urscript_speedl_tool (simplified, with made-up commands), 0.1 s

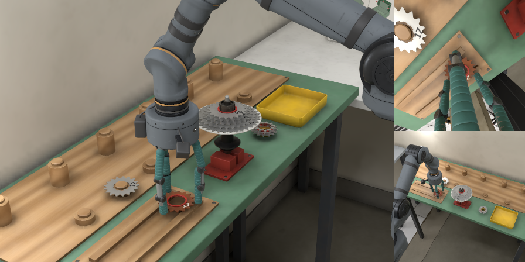R -64 751 1094, 0 100 0, 55 0 83, 72. Base. Camera 775, -1 48 88, 100 3 0

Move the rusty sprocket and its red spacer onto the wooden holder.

speedl(in_tool([0.000, 0.005, 0.012, 0.00, 0.00, 0.00]), a=5)
rq_move(124)
set_base([0.000, 0.000, 0.00])
